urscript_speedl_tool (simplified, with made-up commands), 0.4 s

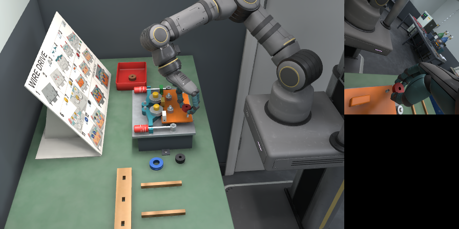R 42 634 762, 0 100 -1, 76 0 -65, 18, tips 12 22 104, 21 52 106, 5 54 105. Base. Camera 1583, 0 66 76, 100 0 0

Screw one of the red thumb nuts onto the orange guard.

speedl(in_tool([0.000, -0.002, 0.023, -0.01, 0.00, -0.46]), a=5)
rq_move(244)
set_thumb([0.000, 0.000, 0.000])
set_index([0.000, 0.000, 0.000])
set_middle([0.000, 0.000, 0.000])
set_base([0.000, 0.000, 0.000])
